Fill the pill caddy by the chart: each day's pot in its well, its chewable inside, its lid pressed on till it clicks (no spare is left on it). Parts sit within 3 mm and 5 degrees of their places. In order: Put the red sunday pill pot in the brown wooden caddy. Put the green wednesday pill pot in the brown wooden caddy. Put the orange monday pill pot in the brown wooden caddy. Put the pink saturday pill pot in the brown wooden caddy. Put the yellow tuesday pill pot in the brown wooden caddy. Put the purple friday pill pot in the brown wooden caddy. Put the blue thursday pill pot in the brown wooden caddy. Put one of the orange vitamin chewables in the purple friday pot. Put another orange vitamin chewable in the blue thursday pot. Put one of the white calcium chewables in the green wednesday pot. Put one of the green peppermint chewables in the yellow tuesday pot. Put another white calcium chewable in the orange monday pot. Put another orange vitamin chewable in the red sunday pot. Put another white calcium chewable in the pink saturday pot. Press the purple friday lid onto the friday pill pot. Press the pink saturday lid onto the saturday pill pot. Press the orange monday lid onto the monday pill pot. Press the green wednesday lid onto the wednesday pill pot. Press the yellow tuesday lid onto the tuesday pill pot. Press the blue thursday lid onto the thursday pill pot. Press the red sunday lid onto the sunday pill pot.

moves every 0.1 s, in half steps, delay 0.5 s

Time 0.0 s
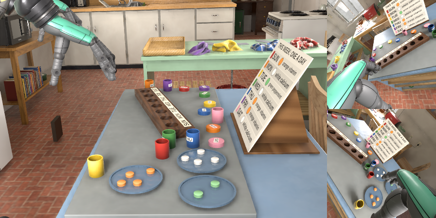C519 R451548441501600500594499535096t515488623i521606624m504606625r487607622l472604602e384559390 L415540536500600499406500465096t515512623i521394624m504394625r487393622l472396602e351513600

hold
B502501498
B506503493
B512506486
B519509478
B525511472
B530513466
B534515461
B538517457
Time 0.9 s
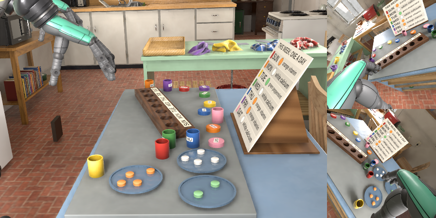C519 R451548440501600500594499534096t515488623i521606624m504606625r487607622l472604602e384559390 L416540535501600500406500466096t515512623i521394624m504394625r487393622l472396602e353513601

B540518455
B541518454
B541517454
R500500498 B540517456
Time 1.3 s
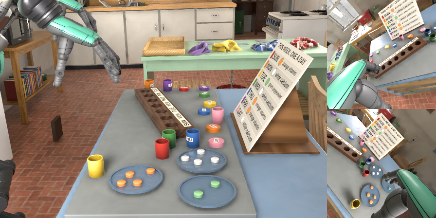C519 R454548437501600500597499525096t515488623i521606624m504606625r487607622l472604602e383559392 L428540535500600499403500474096t515512623i521394624m504394625r487393622l472396602e368513605

B537516458
B533515462
B529513467
B524511473
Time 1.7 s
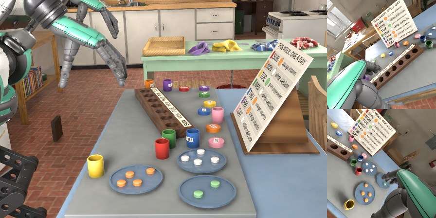C519 R458548432501600500599499513096t515488623i521606624m504606625r487607622l472604602e382559396 L445540532500600499401500487096t515512623i521394624m504394625r487393622l472396602e394513609

B518508480
B511506487
hold
hold
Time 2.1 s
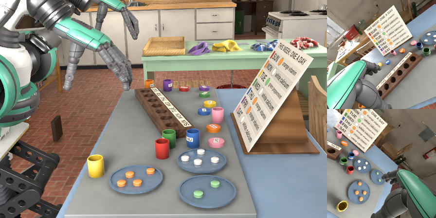C519 R461548427501600500600500501096t515488623i521606624m504606625r487607622l472604602e381559400 L460540528500600499400500498096t515512623i521394624m504394625r487393622l472396602e419513610

hold
hold
hold
hold
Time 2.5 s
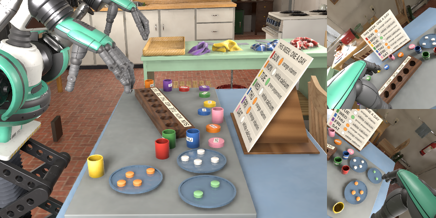C519 R463549424500600500600500496096t515488623i521606624m504606625r487607622l472604602e381559402 L466540525500600499400500504096t515512623i521394624m504394625r487393622l472396602e432513609

L498498501
hold
hold
hold
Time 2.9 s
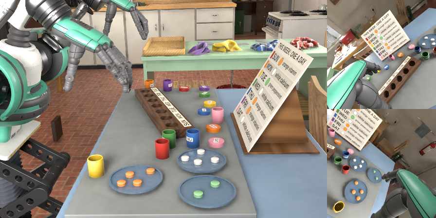C519 R462548424501600500600499496096t515488623i521606624m504606625r487607622l472604602e381559402 L466540525500600499400500504096t515512623i521394624m504394625r487393622l472396602e432513609

E502499
E517495
E539488
E557483
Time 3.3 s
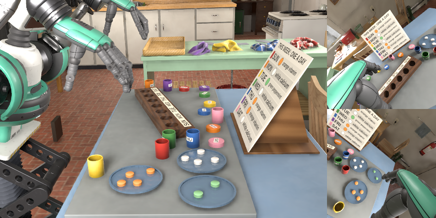C519 R462548424501600500600499496096t515488623i521606624m504606625r487607622l472604602e381559402 L466540525500600499400500504096t515512623i521394624m504394625r487393622l472396602e432513609

E556483
hold
hold
hold
hold
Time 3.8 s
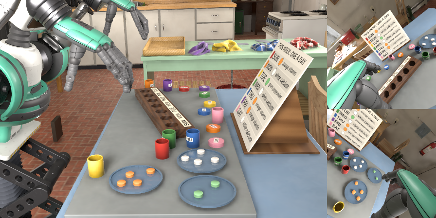C519 R462548424501600500600499496096t515488623i521606624m504606625r487607622l472604602e381559402 L466540525500600499400500504096t515512623i521394624m504394625r487393622l472396602e432513609

hold
hold
hold
hold
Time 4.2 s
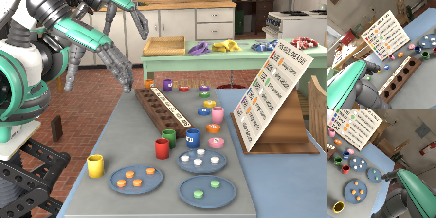C519 R462548424501600500600499496096t515488623i521606624m504606625r487607622l472604602e381559402 L466540525500600499400500504096t515512623i521394624m504394625r487393622l472396602e432513609

R500500500
R502502500
R504504500502502500500
R504508502
R506510501504502500500
R508512503504502500500
R510514503504502500500
R512516505504502500500e508512499 Le500500500
R515518509504502500500e510512501
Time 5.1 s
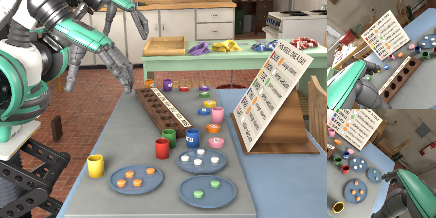C519 R462549424501600500600499495096t515488623i521606624m504606625r487607622l472604602e381559402 L466540525500600499400500504096t515512623i521394624m504394625r487393622l472396602e432513609

R517518513506502499500e512512501 Le500502500
R519524514506502501500e512512501 Le500500502
R521520516506502499500e512510501
R522522520e514512501
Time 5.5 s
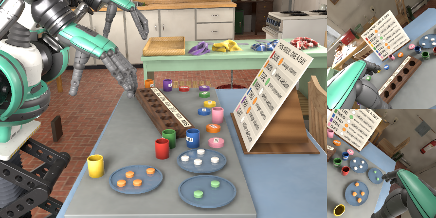C519 R464552425501600503600499494096t515488623i521606624m504606625r487607622l472604602e381560402 L466540525500600499400500504096t515512623i521394624m504394625r487393622l472396602e432513609

R524522524504500500500e522514502
R526520528504500500500e522510502
R529520532504498500500e520502502
R527518534e520500502
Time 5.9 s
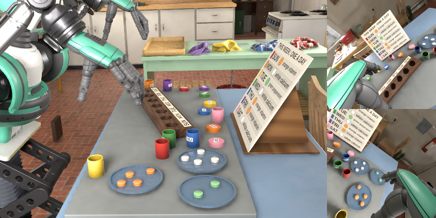C519 R468556427500600506600500492096t515488623i521606624m504606625r487607622l472604602e383563402 L466540525500600499400500504096t515512623i521394624m504394625r487393622l472396602e432513609

R525516536502498500500e526502504
R525516538500498500500e526500504
R523516538498496500500e522490504
R521512538e516484503
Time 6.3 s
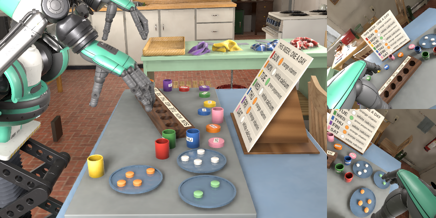C519 R473560431500600510600500491096t515488623i521606624m504606625r487607622l472604602e387565403 L466540525500600499400500504096t515512623i521394624m504394625r487393622l472396602e432513609

R519510536498498498500e516486503
R519512532496498498500e516488503
R517512531494498499500e514486503
R514508527494498499500e512482503
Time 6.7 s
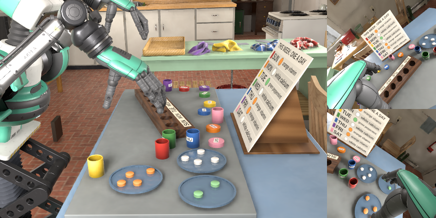C519 R478564438500599511600501493096t515488623i521606624m504606625r487607622l472604602e392565403 L466540525500600499400500504096t515512623i521394624m504394625r487393622l472396602e432513609

R512506523e514484505
R510506521496498500500e512486503
R510506517494500499500e506484501
R507506513494500499500e508486503
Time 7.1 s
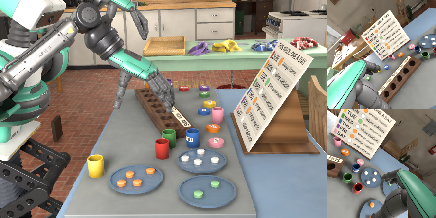C519 R483567446500600508600500495096t515488623i521606624m504606625r487607622l472604602e396562404 L465540525500600499400500504096t515512623i521394624m504394625r487393622l472396602e432513609

R505502510496500498500e504486502
R505504508496500500500e504488502
R505502506e504488502
R502502504498500498500e502492502
